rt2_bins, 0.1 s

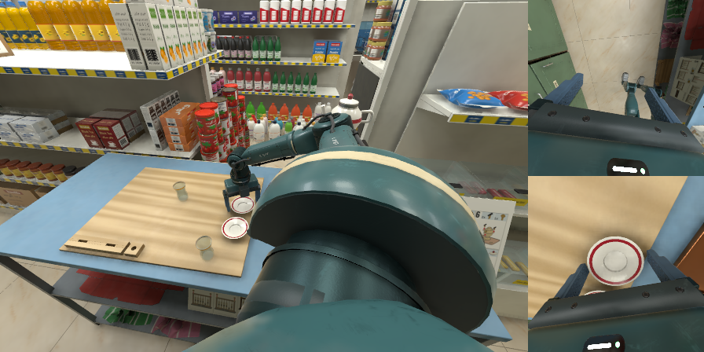R 385 -519 832, 1 0 -100, -67 -75 0, 104. L 452 369 1133, 0 0 -100, 0 -100 0, 110. Base. Head -63 38. Camera 69 -77 1389, 36 -70 -62, -89 -46 0

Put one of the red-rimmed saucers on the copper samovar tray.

0 128 128 128 128 128 128 59 128 128 128 128 128 128 0 128 128 128 128 128
